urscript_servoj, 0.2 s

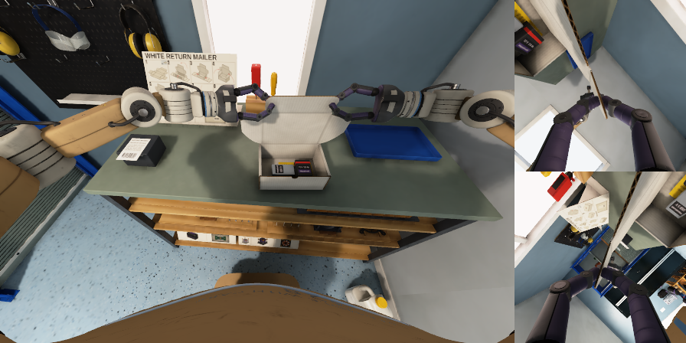R joints 75 57 -72 80 -26 44 -65, 538 -217 275, 34 93 -17, -74 15 -65, 0, tips 0 -7 145, 0 7 146. L joints 76 28 -76 85 -19 11 -58, 539 -35 273, 33 -93 -18, 75 14 65, 0, tips 0 8 145, 0 -6 146. Torso joints 518. Base. Head 0 52. Camera 97 -1 531, 62 0 -79, 0 -100 0
servoj([1.3049, 0.9930, -1.2561, 1.4016, -0.4508, 0.7621, -1.1277]) # right
rq_move(255) # right
set_thumb([0.000, -0.007, 0.145]) # right
set_index([0.000, 0.007, 0.146]) # right
servoj([1.3272, 0.4806, -1.3211, 1.4849, -0.3385, 0.1911, -1.0090]) # left
rq_move(255) # left
set_thumb([0.000, 0.008, 0.145]) # left
set_index([0.000, -0.006, 0.146]) # left
set_torso([0.518])
set_base([0.000, 0.000, 0.0000])
set_head([-0.0003, 0.9014])

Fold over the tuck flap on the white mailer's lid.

servoj([1.3019, 1.0209, -1.2838, 1.4425, -0.4095, 0.7490, -1.2618]) # right
set_thumb([0.000, 0.018, 0.130]) # right
set_index([0.000, -0.029, 0.121]) # right
servoj([1.3297, 0.5024, -1.3575, 1.5323, -0.2981, 0.1590, -1.1476]) # left
set_thumb([0.000, -0.016, 0.130]) # left
set_index([0.000, 0.029, 0.121]) # left
set_base([0.000, 0.000, -0.0002])
